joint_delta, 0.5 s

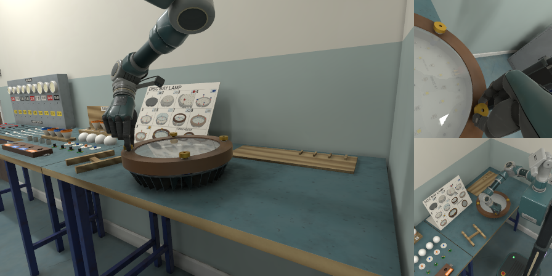R joints 75 20 -110 95 98 -94 -136, 358 -48 102, 0 0 -100, -83 -56 0, 7, tips 16 32 123, 17 63 125, 7 45 62, -10 43 56, -22 42 51. Torso joints 820. Base. Camera -85 -576 249, 83 52 -21, 52 -85 -5

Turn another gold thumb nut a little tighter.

R491518512493531534563493t504537481i505465482m500500500r500500500l501499500 B500500500
